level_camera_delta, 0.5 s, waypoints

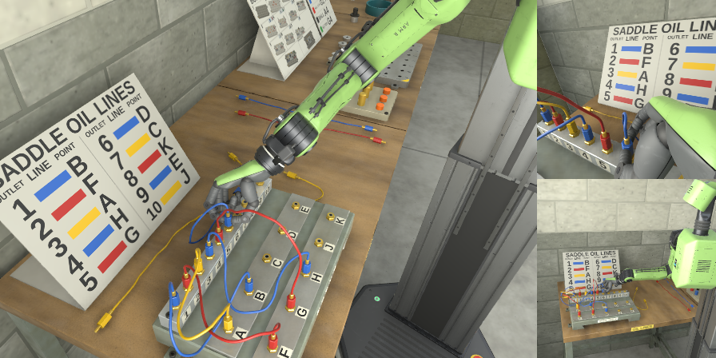R -66 603 557, -13 80 -58, -97 1 23, 2, tips 18 34 106, 19 58 108, 6 43 67, -10 41 59. Base. Camera 706, 2 65 76, 100 -3 0

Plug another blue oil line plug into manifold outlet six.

R503519503500498499498t501520488i504479486m500501496r500501497 B500500500
